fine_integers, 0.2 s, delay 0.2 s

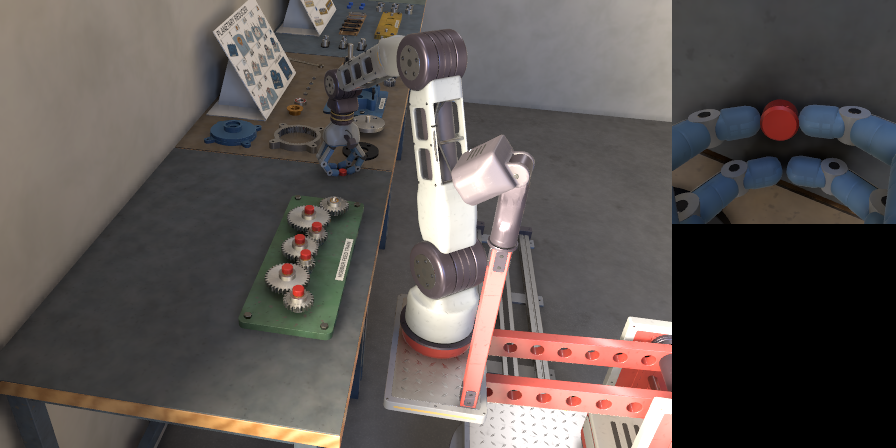R 615 -378 -2, 0 0 -100, 87 50 0, 21, tips 18 -21 131, 18 17 130, -18 9 131, -18 -9 131. Base. Camera 403 1109 826, 12 -82 -55, -99 -17 3
61502,-37790,-232,-15722,-27187,-77,2111,1850,-2050,13069,1842,1661,12998,-1842,906,13074,-1842,-937,13062,0,0,0

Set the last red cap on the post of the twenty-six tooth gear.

61499,-37689,380,-15723,-27189,-78,293,1850,-1136,12773,1842,782,12643,-1842,-103,12590,-1842,22,12581,0,-14,0
